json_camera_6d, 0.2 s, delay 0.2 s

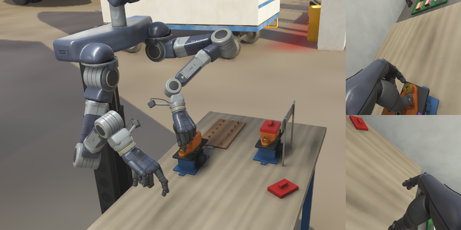R -72 227 1146, 7 91 40, 88 13 -45, 95, tips 15 -8 124, 23 102 126, 6 102 126, -10 40 66, -21 39 59. L 38 124 1443, 7 91 40, -34 -36 87, 17, tips 17 -24 124, 15 -69 125, 7 -44 66, -10 -42 57, -22 -41 52. Base. Camera 1668, -7 -91 -40
{"right": {"position": [-0.072, 0.227, 1.146], "rotation": [0.465, -0.385, 0.797, 0.883, 0.133, -0.451], "gripper": 0.095, "thumb": [0.015, -0.008, 0.124], "index": [0.023, 0.102, 0.126], "middle": [0.006, 0.102, 0.126], "ring": [-0.010, 0.040, 0.066], "little": [-0.021, 0.039, 0.059]}, "left": {"position": [0.038, 0.124, 1.443], "rotation": [-0.939, 0.198, -0.281, -0.336, -0.359, 0.871], "gripper": 0.017, "thumb": [0.017, -0.024, 0.124], "index": [0.015, -0.069, 0.125], "middle": [0.007, -0.044, 0.066], "ring": [-0.010, -0.042, 0.057], "little": [-0.022, -0.041, 0.052]}, "base": [0.000, 0.000, 0.000]}

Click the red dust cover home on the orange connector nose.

{"right": {"position": [-0.073, 0.227, 1.146], "rotation": [0.465, -0.383, 0.798, 0.883, 0.133, -0.451], "gripper": 0.095, "thumb": [0.015, -0.008, 0.124], "index": [0.023, 0.102, 0.126], "middle": [0.006, 0.101, 0.126], "ring": [-0.010, 0.040, 0.065], "little": [-0.021, 0.039, 0.060]}, "left": {"position": [0.035, 0.094, 1.430], "rotation": [-0.939, 0.197, -0.281, -0.336, -0.358, 0.871], "gripper": 0.018, "thumb": [0.016, -0.024, 0.124], "index": [0.015, -0.069, 0.125], "middle": [0.007, -0.044, 0.071], "ring": [-0.010, -0.041, 0.062], "little": [-0.021, -0.040, 0.057]}, "base": [0.000, 0.000, 0.001]}
